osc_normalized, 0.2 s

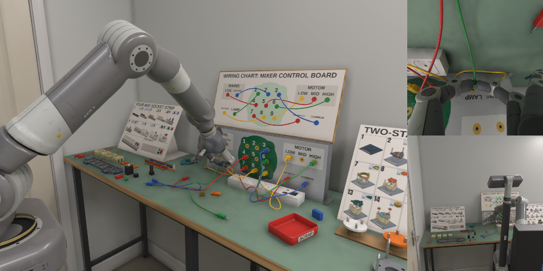R 794 91 60, 51 15 -85, -16 98 8, 4, tips 0 -16 158, 30 122 159, 0 12 160, -30 124 158. Base. Camera 47 -651 416, 65 73 -22, 75 -66 -1

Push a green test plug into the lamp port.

[0.022, 0.003, 0.000, 0.000, 0.000, 0.000, 1.00, 0.000, 0.000, 0.000, 0.000, 0.000, 0.000, 0.000, 0.000, 0.000, 0.000, 0.000, 0.000, 0.000, 0.000, 0.000]
